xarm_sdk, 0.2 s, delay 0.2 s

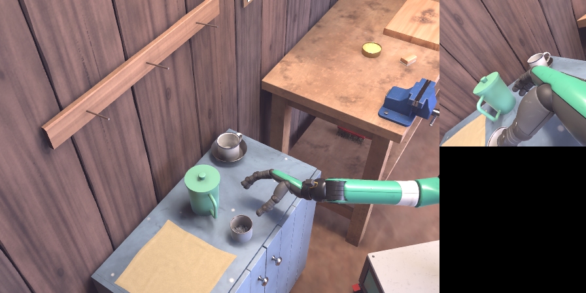R 775 -186 113, 89 14 -43, 15 -99 0, 104, tips 22 -5 153, 30 120 155, 6 120 155. Camera 1007 772 1414, -9 -68 -73, -98 18 -4
arm.set_servo_cartesian([774.5, -186.2, 113.0, 179.8, -64.5, 9.1])
arm.set_gripper_position(746)
arm.move_thumb(21.7, -4.6, 153.4)
arm.move_index(29.8, 120.2, 154.6)
arm.move_middle(6.0, 120.2, 154.6)

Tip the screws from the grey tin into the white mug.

arm.set_servo_cartesian([774.4, -134.6, 97.0, 180.1, -66.9, 9.9])
arm.set_gripper_position(743)
arm.move_index(29.7, 119.7, 154.6)
arm.move_middle(6.0, 120.3, 154.6)
